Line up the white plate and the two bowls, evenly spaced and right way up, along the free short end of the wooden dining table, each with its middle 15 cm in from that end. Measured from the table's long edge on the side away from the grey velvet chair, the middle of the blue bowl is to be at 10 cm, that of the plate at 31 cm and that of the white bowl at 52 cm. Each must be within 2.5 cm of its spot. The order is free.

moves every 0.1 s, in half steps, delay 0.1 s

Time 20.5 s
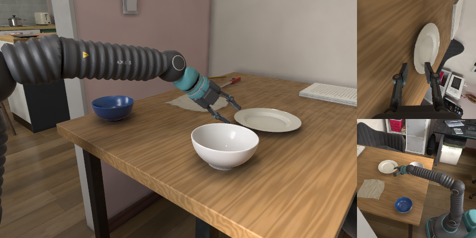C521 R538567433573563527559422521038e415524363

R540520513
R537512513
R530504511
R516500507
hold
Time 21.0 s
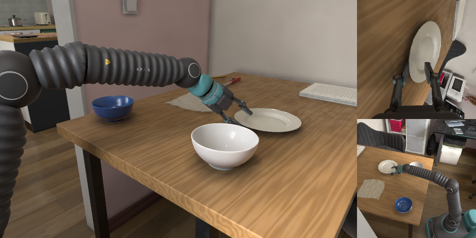C521 R546571436573563527560423521039e423527368

hold
hold
R500500500500500500462
hold
hold
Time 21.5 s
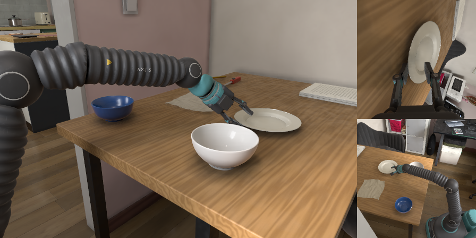C521 R547571436573563527559422521038e424527368

hold
hold
hold
hold
hold
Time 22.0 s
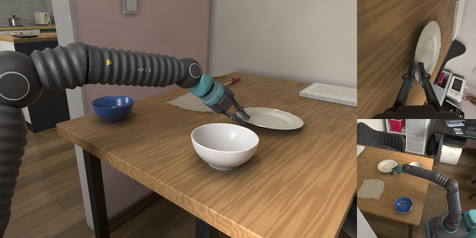C521 R547571436573563527559422521007e424527368

hold
hold
R485496497
R469492492
R450488487
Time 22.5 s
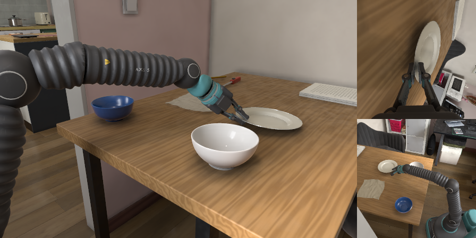C521 R545571436573563527559422521007e423527367

R436490483
R422492479
R415496477498498501500
R413498477
R411500478
